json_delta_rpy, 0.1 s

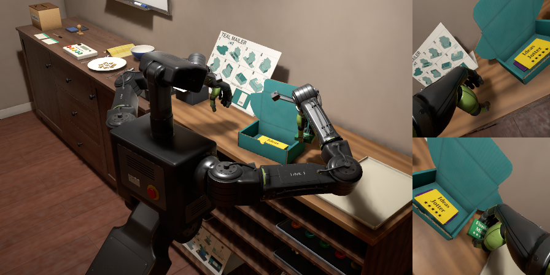R 530 -168 121, 0 -1 -100, 97 25 0, 41, tips 15 18 125, 21 74 126, 4 74 125, -12 74 121, -27 70 109. L 488 184 135, 0 0 -100, -99 15 0, 47, tips 15 -16 124, 21 -78 125, 4 -78 125, -13 -79 121, -27 -80 109. Base. Camera -675 -811 878, 64 59 -50, 67 -74 -1

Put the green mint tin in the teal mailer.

{"right": {"position": {"x": 0.1, "y": 23.4, "z": -1.2}, "grip": 0.27}, "left": {"position": {"x": 0.2, "y": 0.3, "z": -0.1}}}
